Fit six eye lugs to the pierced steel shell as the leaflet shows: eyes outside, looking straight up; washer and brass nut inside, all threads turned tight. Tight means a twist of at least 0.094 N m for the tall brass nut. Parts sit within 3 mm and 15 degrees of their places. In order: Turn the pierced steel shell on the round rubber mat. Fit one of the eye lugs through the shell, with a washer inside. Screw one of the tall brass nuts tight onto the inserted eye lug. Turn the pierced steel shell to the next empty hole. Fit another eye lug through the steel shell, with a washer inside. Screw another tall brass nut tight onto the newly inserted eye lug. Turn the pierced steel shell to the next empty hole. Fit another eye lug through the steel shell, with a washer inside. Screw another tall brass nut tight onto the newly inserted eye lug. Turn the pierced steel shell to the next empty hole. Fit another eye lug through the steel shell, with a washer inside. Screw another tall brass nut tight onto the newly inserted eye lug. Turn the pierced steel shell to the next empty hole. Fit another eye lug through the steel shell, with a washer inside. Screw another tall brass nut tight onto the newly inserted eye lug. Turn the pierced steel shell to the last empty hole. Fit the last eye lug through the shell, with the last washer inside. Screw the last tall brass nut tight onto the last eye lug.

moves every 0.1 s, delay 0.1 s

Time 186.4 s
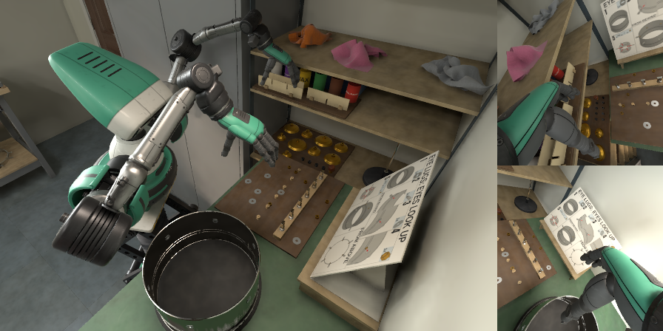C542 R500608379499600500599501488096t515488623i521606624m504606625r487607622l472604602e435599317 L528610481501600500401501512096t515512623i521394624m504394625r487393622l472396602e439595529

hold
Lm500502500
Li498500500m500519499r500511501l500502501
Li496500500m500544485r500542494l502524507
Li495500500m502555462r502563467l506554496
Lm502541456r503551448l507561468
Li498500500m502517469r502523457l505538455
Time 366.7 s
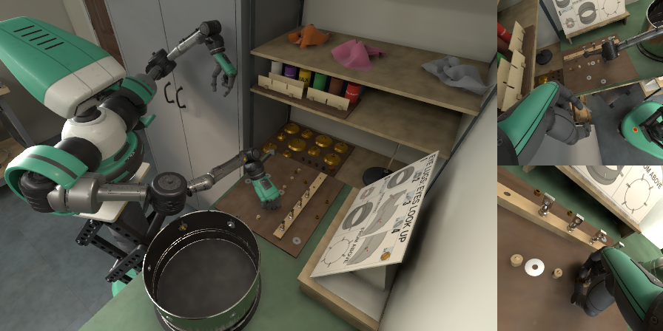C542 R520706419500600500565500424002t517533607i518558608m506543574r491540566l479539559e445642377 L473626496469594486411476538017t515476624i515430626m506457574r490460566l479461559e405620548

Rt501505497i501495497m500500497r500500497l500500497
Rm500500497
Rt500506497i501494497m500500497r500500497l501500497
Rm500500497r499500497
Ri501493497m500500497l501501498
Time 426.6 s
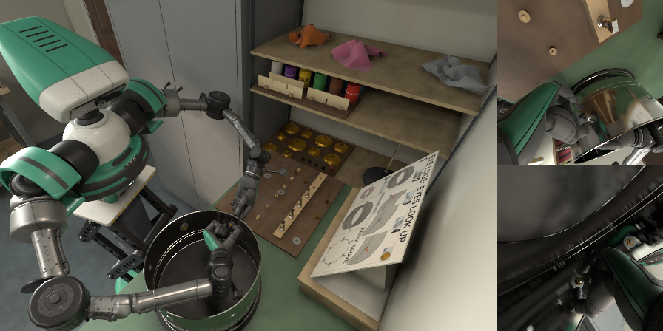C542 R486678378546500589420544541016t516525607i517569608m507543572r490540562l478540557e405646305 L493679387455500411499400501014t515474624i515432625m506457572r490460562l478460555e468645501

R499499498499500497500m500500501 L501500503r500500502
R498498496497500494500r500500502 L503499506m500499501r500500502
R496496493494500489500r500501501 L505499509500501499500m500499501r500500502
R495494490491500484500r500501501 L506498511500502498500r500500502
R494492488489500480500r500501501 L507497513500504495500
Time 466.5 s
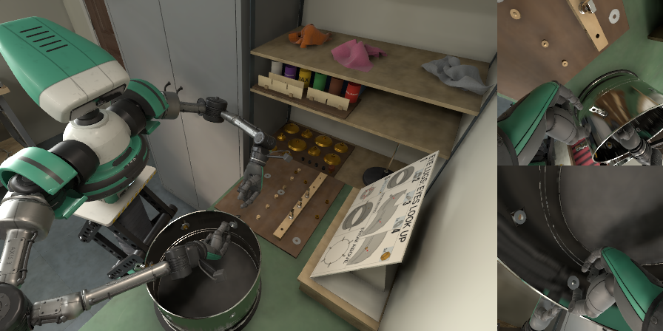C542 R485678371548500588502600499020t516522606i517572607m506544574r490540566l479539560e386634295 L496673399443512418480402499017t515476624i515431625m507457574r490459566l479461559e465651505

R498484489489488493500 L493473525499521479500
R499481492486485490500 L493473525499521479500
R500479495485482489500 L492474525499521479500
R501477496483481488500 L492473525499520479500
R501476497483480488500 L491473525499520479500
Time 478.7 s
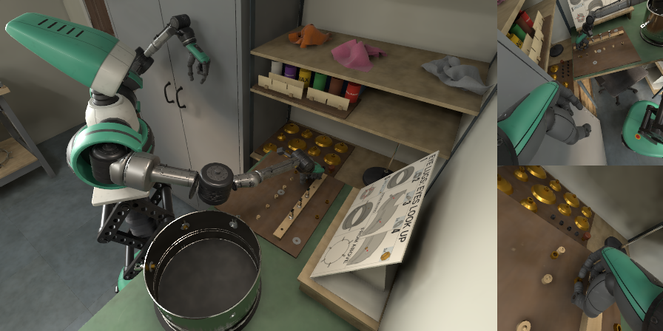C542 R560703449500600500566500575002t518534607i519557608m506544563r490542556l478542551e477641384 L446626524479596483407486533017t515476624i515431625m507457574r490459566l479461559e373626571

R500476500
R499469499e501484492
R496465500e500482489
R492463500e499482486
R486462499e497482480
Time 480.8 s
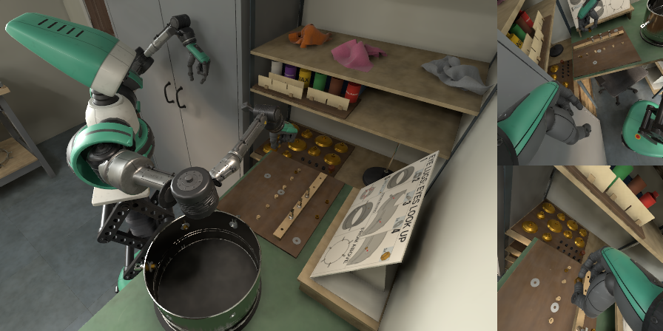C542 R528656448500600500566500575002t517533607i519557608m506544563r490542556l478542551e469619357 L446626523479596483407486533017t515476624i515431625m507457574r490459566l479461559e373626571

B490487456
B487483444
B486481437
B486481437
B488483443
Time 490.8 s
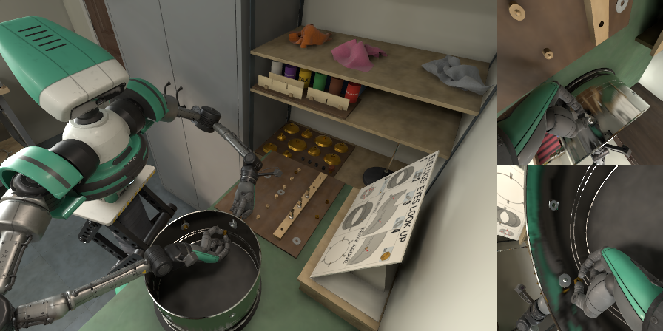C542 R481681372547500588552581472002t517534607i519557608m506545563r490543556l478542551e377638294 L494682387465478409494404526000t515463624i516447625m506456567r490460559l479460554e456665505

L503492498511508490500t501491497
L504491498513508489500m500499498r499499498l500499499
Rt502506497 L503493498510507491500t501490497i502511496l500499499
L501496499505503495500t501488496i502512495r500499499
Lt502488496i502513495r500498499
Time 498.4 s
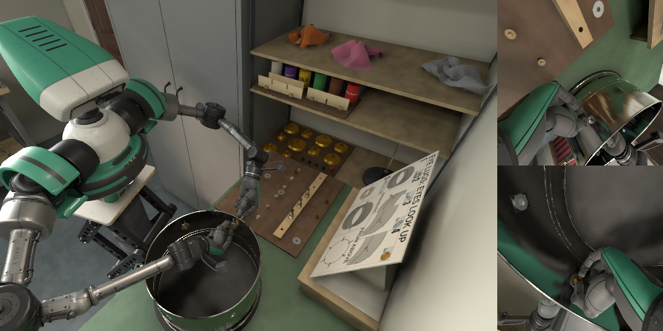C542 R486679377547500588500600500002t518534606i519558608m506543568r491540560l479539554e390636296 L495679386452500412472405515000t516462624i516447626m506455565r490457557l478458552e462658502

R501498500515500528500 L500499500481500466500t500491497i502509497
R501498500515500528500 L500499500480500467500t500490497i502510497l500500499
R501498500515500528500i501491495m500501498r499501499l500501499 L500499499480499467500t501488496i502512495r500499499
R501499501515500527500e517505508 L500499499480499467500t501487496i502514495
R500499501514500525500 L499498499482500468500t501487495i502514494
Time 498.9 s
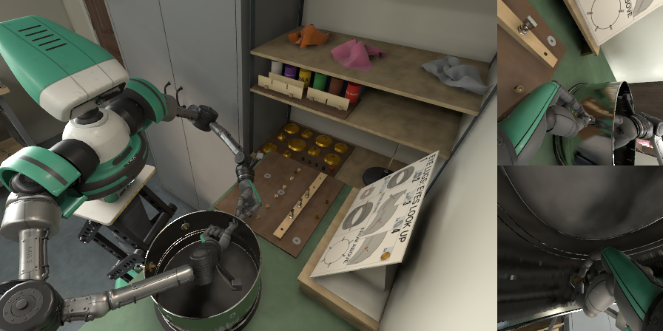C542 R487678377547500589452584525001t518535605i519559608m507544564r490541557l479540552e398639299 L495679386452500412425448541000t516462624i517447626m506455563r490457556l478458551e451667509

R500499500513500523500t500505498m500501499r500501499l500501499 L499499500484500472500
R500499500510500518500 L500499500487499478500
R500499500507500513500 L500499500490499484500t500489496i502511496
R500499500504500507500 L500499500495500491500t500493498i501507498m500500499
L499500500498500497500t500494498i501505498m500500501
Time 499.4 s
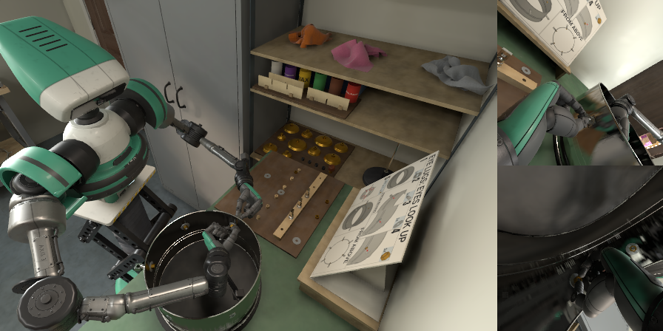C542 R487678377547500589426555539002t519535605i519558608m506545563r490542556l478542551e404642303 L496679386453500412412497547000t516462624i516447625m506455563r490457556l478458551e438684501

L499500500i501507498r500501501l501500501
hold
Lm500500501
hold
hold
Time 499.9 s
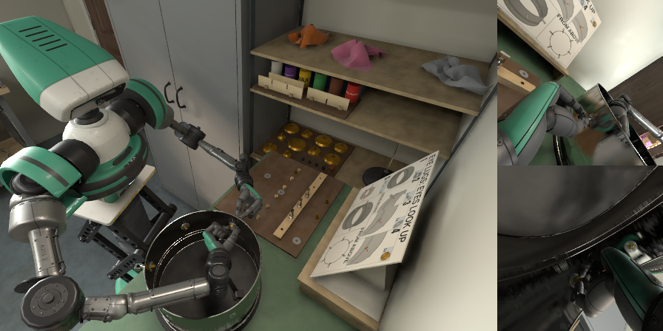C542 R487678377547499589425553540002t519535605i519558608m506545563r490542556l478542551e405642303 L495679386453500412412500547000t515463624i516447626m506455564r490458557l478459552e437685500

L499499499
hold
Lt500493498i501507497r500500501l500500501
R500499501 Lt501491498i502509497r500499500
Lt501490497i502510496m500500499l500500499
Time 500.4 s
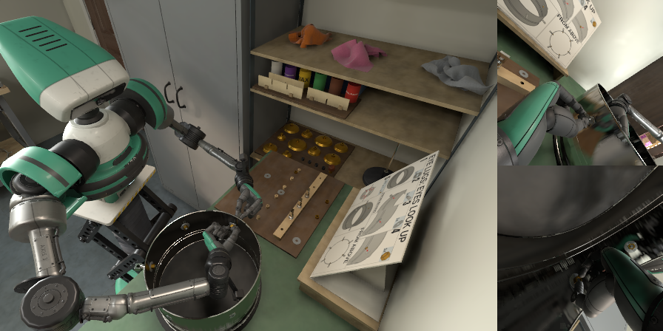C542 R487678377547499589425553540002t519535605i519558608m506545563r490542556l478542551e405642303 L495679386453500412412500547000t515463624i516447626m506455565r490458557l478459552e437685500

Lt501488496i502511496r500500499
Lt501487496i502513495m500500498r500500499
Lt501487495r500500499
Lt501486495
hold
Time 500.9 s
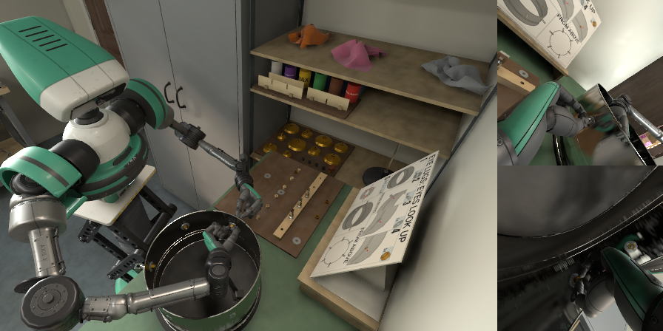C542 R487678377547499588425553540002t519535605i519558608m506545563r490542556l478542551e405642303 L495679386453500412412500547000t515462624i517447626m507455563r490457557l478459551e437685500

Li502514494
hold
Rt500503499i501494497
R500499500499500500500t500501500i500499500 L499500500501500502500
R499500500498500498500t500499500i500501500 L499500500503500505500
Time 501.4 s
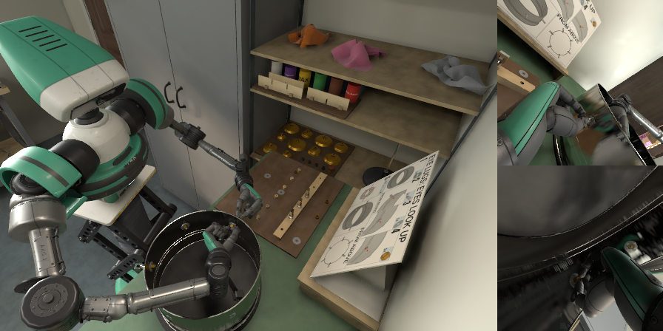C542 R487678377547499588425553540002t519535605i519558608m506545563r490542556l478542551e405642303 L495679386453500412412500547000t515462624i516447625m507455563r490457556l478459551e437685500

R499500499496500494500t500498500i500502500 L499500499505500510500
R500500500494500489500t500497501i500503500 L499500499509501517500t501488496i502511496
R500500500491500484500t500497500i500503500 L498500499515501526500t501492498i501507498r500500499e533460522
R500501500489500479500t500496500i499505499m500499503r500499502l500499502 L499500500520501534500t501491497i501508497
R499501499487500475500t499498500m500498507r500499504l500499503 L499500501523500540500t502490496i502510496
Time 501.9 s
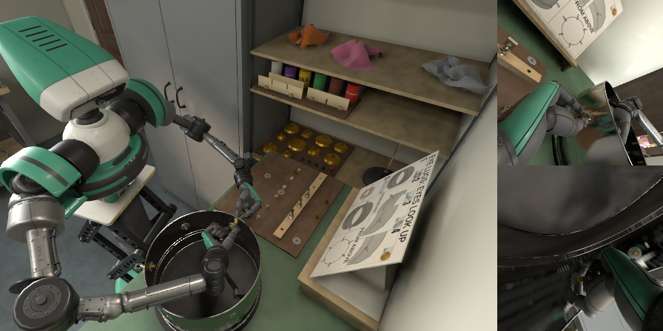C542 R487678377547500589434567535006t519532606i519561608m506545563r490542556l478542551e402641301 L495679386452499412416472546000t514462624i516447626m507455563r490457556l478459551e445675506

R499501499486500474500m500498507l501498506e485491492 L499501500525500544500t502488496i502512495
R499500499485500473500t499500501i499501500m500499507r500499506l500499504 L499500500526500545500t502487495i502513495
R499500500485500473500i499500500m500500505l500500503 L500500501526500545500t502486495
R500501501485500473500r500499505l500500502 L500500501526501545500
R500500501485500474500r500500502 L500499501525501545500
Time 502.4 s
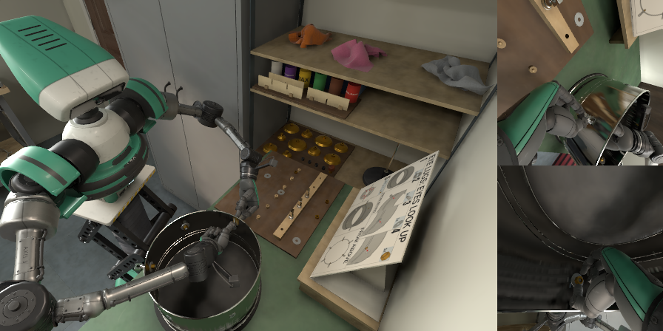C542 R487679377547500589473595514009t518529606i518565608m506543572r490540563l478540557e394637297 L495680386453499412465408519000t515462624i516447625m507455563r490457556l478459551e460658504

R500500500486500474500r500500502 L499498500525501545500
R500501500486500473500l501500501 L499498499525501545500e519489459
R500502499485501473500 L499498499525501545500
R500501499486501474500e492494497 L499498499524501544500
R500500500487500476500l500499501 L499499499522500541500
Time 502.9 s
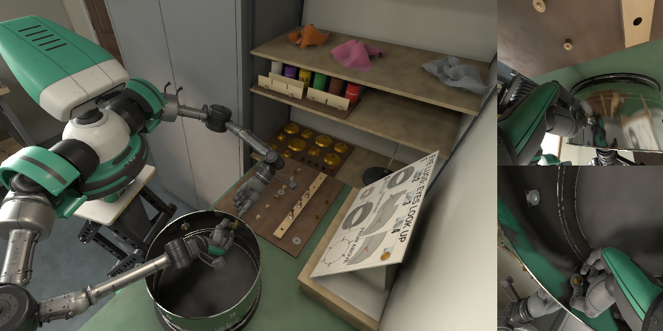C542 R487679377547500588522597489010t517529607i518565607m506543574r490540566l479540559e388636295 L495679387453501412543413477000t515462624i516447625m507455563r490457556l478459551e470652486

R500500501489500480500 L499498499518500534500
R499500501492500485500 L499499499513500526500
R499500500494500490500 L499499499508500517500
L499500499504500508500
Lt503490497i502509497
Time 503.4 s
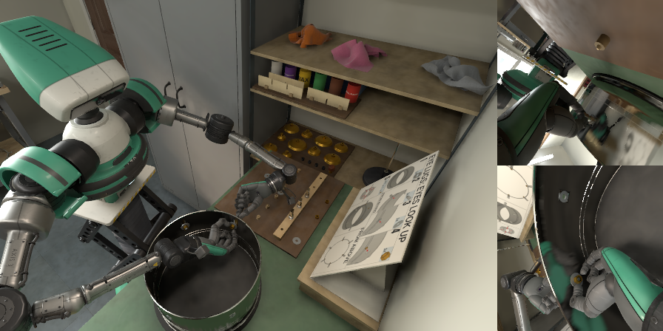C542 R487679377546500589551582473010t517529607i518565607m506543574r490540566l479539560e385638295 L495679387453500412580458457000t515462624i516447625m507455563r490457556l478459551e472652468

Lt503494498i501505498
L500499500499500500500m500500501r500500501l501500501
Li501506498m500500502
Lt501494499r500500502
L500500500
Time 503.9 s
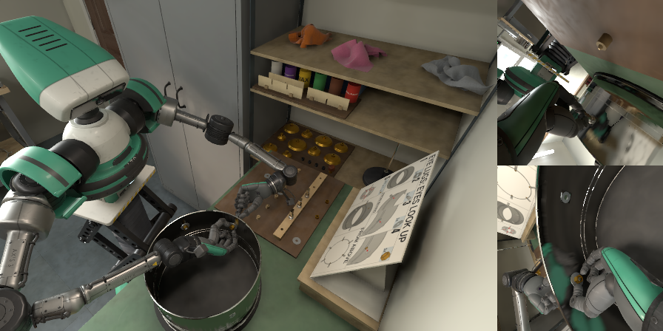C542 R487680377547500588552581473010t517529607i518565607m507543574r490540566l479539560e385638295 L494679386453500412581459457000t516462624i517446625m507455564r490457557l478459551e472653468

hold
hold
R500500500502500502500t500504500i500496500 L500500500500500499500
R500500500503500505500t500505500 L500500500499500498500
R501499500504500507500i501495500 L500499500498500497500
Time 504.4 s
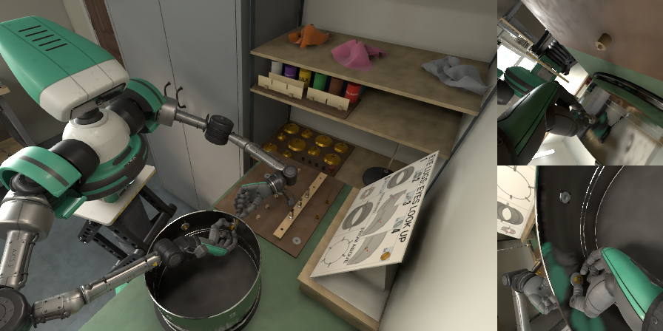C542 R487680377547500588551582473008t517530607i518564608m507543574r490540566l479539560e385638295 L494679386453500412580459457000t516462625i517446626m507455565r490457558l479459552e472653467

R500499500503500507500i501495500 L500499500498500497500
R500499500502500504500t500497499i501495500 L500500500499500497500
R500500500502500503500i499500500 L500500500499500497500
R500500501503500505500t501501498i500498498r500500499l500500499e504494500 L500500500496500493500
R500499501504500508500t501505498i501496497m500500497r500500497l501500497 L500500500492500487500
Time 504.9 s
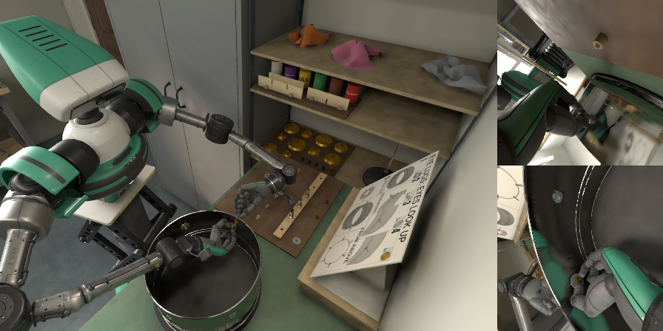C542 R487680377547500588543588478004t517531606i519558608m507543574r490540566l479539560e386635295 L495679386453500412578454458000t516462625i517446626m507455565r490457558l479459552e472652469

R500499500506500512500t501508497i502493496 L500500501488500479500
R499499500508500516500i501494497m500500497r500500497l501501497 L499500501485500472500e498498532
R500499500510500519500i501493497m500500497r500500497l501500497 L500500500482500467500t501493497i501508497r500501500l500500501
R500499500512500521500i501492497m500500497r500500497l500500498 L500500500479500464500t501491497i501509497r500500499
R500499501512500521500t500506497m500500497r500500497l500500498 L501500500478500462500t500490496i501511496m500500499l500500499
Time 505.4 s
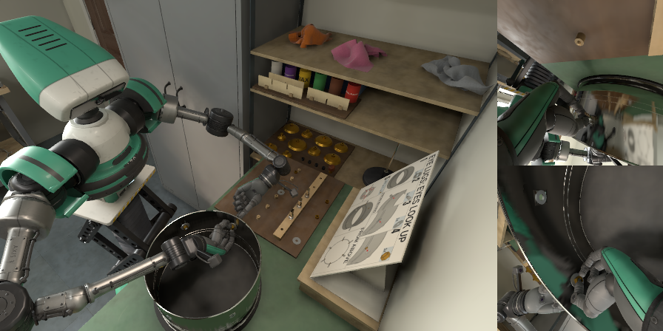C542 R487679377547500588521597489002t518534605i519558607m507543570r490540562l479540556e389633295 L494679386453500412552419472000t516462625i517446626m507455565r490457558l479459552e471652482

R500499501512500522500i501492496m500500497r500500497l500500498 L501500500479499461500t501489496i502512496
R501498501512500522500 L500500500479499462500t501487495i502513495r499500499e485505536
R501499500512500522500m500500497r500501498l500501498 L500499500478500462500t501486495m500500499
R501499500512500522500 L500499499478500462500
R500499500512500522500 L500499499478499462500
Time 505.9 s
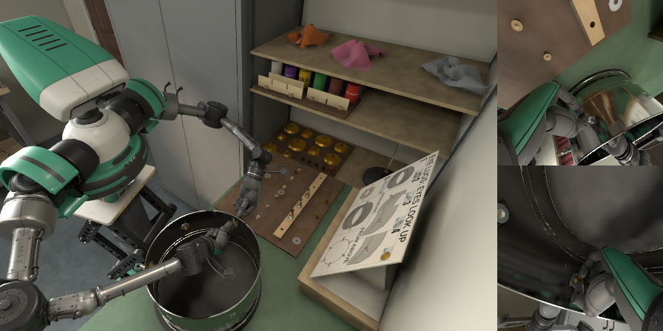C542 R487679377547500588482598510001t518534605i518558608m507543565r491540558l479540553e394635297 L495679386452500412485401508000t516462624i516447625m507455564r490457557l478459551e464656500

R500499500512500522500m500501499r499501499l500501499 L500499499478499462500r500499499
R501499500512500522500 L500499499478499462500
R501499501512500522500e515503507 L500498499478499463500e478522509
R501499501512500521500t501505498m500501499r500501499l500501500 L499498499478500463500
R501499500511500520500 L500499499480500465500
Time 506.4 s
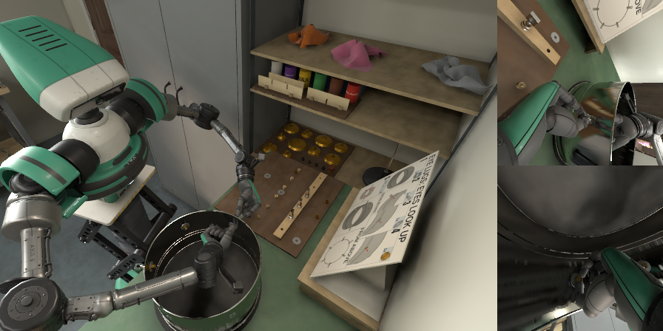C542 R487678377547500588446579529001t518535605i518558608m507544563r490541557l478541551e400638300 L495679386453500412428442539000t516462624i516447626m507455563r490457556l478459551e453665509

R500499500510500518500e509512507 L500499499482499469500
R500499501508500514500 L500499500485499476500
R500500500505500510500 L500500500488500483500
R500500500502500506500 L500500500493500491500t500488496i502511496
R500500500501500502500 Lt500493498i501507498
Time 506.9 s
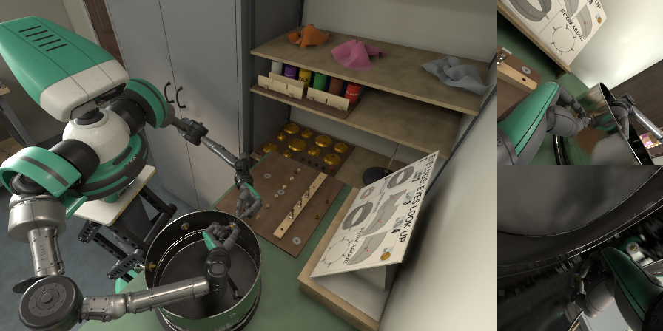C542 R487678377547500588426555539002t519535605i518558608m507545563r490542556l478542551e405642303 L495679386453501412412496547000t516462624i516447626m507455563r490457556l478459551e439683502

Lt500494498i501505498r500500501
Li501506498m500500501r500501501l500500501
hold
Lm500500502r500501501l501500501
hold
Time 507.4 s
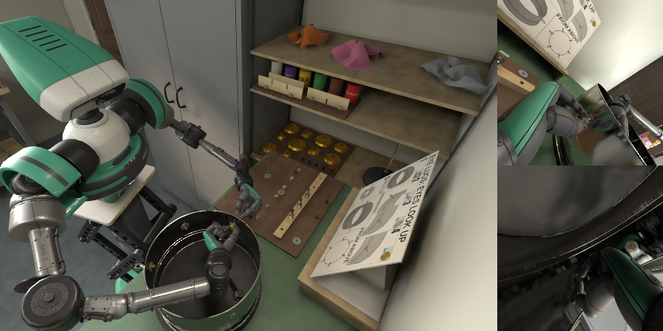C542 R487678377547500588425553540002t518534605i518558608m507545563r490542556l478542551e405642303 L495679386453500412412500547000t516462624i516447626m507455564r490458557l478459552e438684500

hold
hold
Rt499504499i501493496r500501500 L500499500501500501500
R499500500499500499500t500501500i501498499 L500499500502500504500
R499500499497500495500t500499500i500501500r500499500 L499500500505500509500
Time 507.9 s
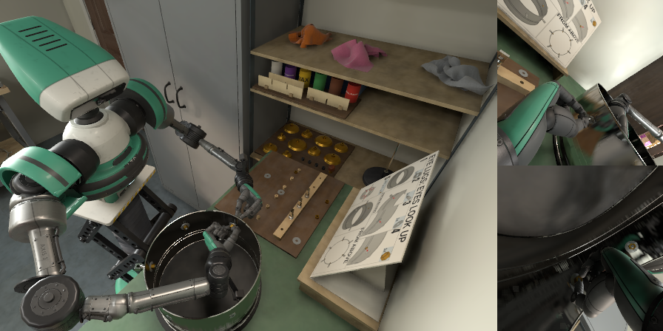C542 R487678377547500588425553540002t518534606i518558608m507545563r490542556l478542551e405642303 L495679386453500412412499547000t516463624i516447626m507455565r490458558l479459552e438684501

R499499499495500491500i500502500r500499500 L499500499508501514500
R500499500492500485500t500498500i499503500 L498500499513501523500
R500500501489500480500t500497500i499503500 L498500500518501531500i501508497
R500501500487500477500t500495501i499506500m500499502r500500501l500499501 L499501500522500538500t501491498i502509497m500500499
R499501500486500475500t500497500m500499506r500498503l500500503 L499501500525500543500t502490497i502510496r500499499l500500499
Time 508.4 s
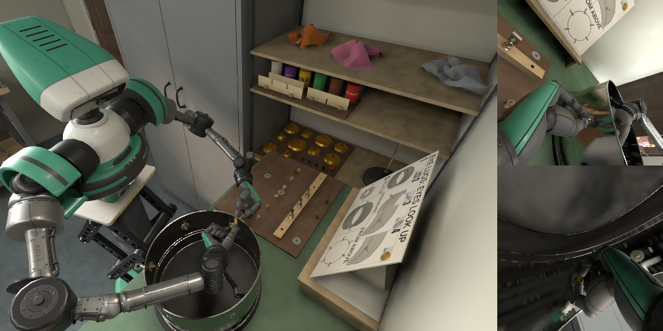C542 R487678377547500588438571533006t518532606i518561608m507545563r490542556l478542551e401640301 L495679386452499412419463544000t515463624i516447626m507455565r490458558l479459552e449671508

R499500500486500473500i500502499m500498507r500499506l500499504 L499500501526500545500t502488496i502511496m500500498
R499500500485500473500t499500500m500499507r500499504l501498506 L500500501526500545500t502487495i502512495r500499498e526476482
R500501500485500473500m500500506r500500503 L500500500526501545500t502486495i502513495
R500501500485500473500r500500502l500500502 L500499500526501545500
R500501500485500473500r500500502l500500502 L499499500525501545500
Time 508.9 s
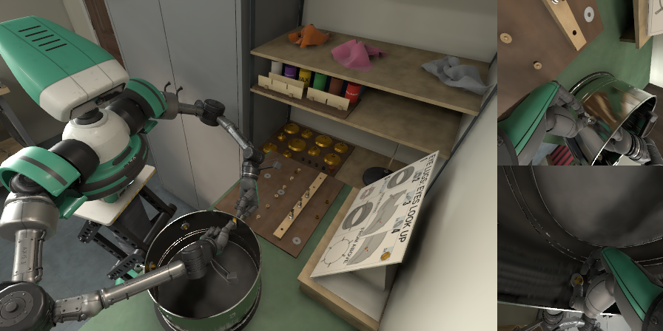C542 R487679377547500588480597511010t518529606i518565607m507543572r490540562l479540557e393638297 L495680386453500412475404513000t515462624i517447625m507455563r490457556l478459551e463655503

R500500500485500473500r500500502 L499498500525501545500
R500501500485500474500r500500502e490493496 L499498499525501545500
R500501499486500474500r500500502l501499501 L499498499524501545500
R500500499487500476500 L499499499522500542500
R500501500488500478500 L499499499520500537500
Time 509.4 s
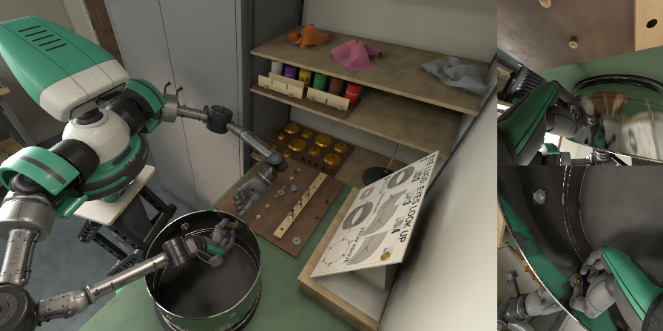C542 R487680377547500588528595485010t517529606i518565607m507543574r490540565l479539560e388636295 L495679387453500412552419472000t515462624i517447626m507455563r490457556l478459551e471652482

R500500501491500483500 L499499499515500528500
R500500500494500488500 L499498499510500520500
L499499499505500511500
R500500500499501498500 Lt502491497i500509497
Lt502494498i500505498
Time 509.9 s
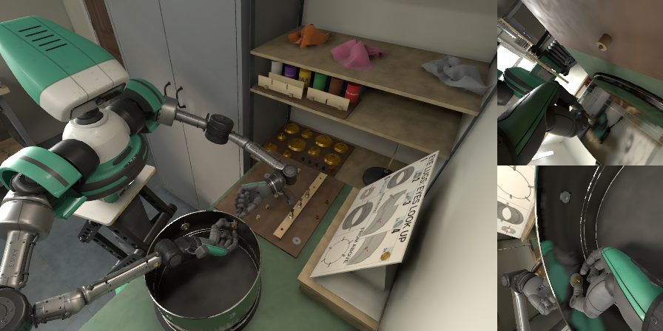C542 R487680377546500589552581473010t517529606i518565607m507543574r490540566l479539560e385638295 L494679387453500412581459457000t515462624i517447626m507455563r490457556l478459551e472652468

Lm500500501r500500501
Li501506498l500500501
Lm500500502r500501501
hold
L501500501
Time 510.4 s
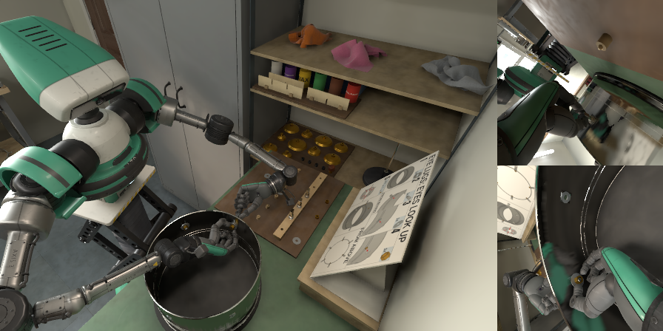C542 R487680377547500588552581473010t517529606i518565607m507543574r490540566l479539560e385639295 L494679386453500412581460457000t516462624i516446626m507455564r490457557l478459552e472652467

hold
hold
hold
R499499500501500502500t500505500i500496500 L500499500499500499500
R499499500502500504500 L500499500499500498500
R500499500502500505500i500496500 L500500500499500497500
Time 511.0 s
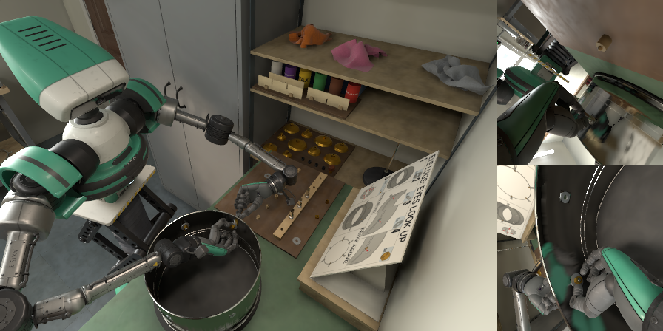C542 R487680377547500588551582473009t517530606i518564607m507543574r490540566l479539560e385639295 L495679387453500412581459457000t516462624i516446626m507455565r490458557l478459552e472652467

R500500501502500505500i500495500e505492500 L500500500498500497500
R500499501502500504500 L500500500498500497500
R500499500502500503500t500496500i500495500 L500500500498500497500
R500500500503499504500t500499499i500499499 L500499499496500493500e502495509
R500499501504499507500t501503499i501497498m500500498r500500498l500500498 L499499499493500487500
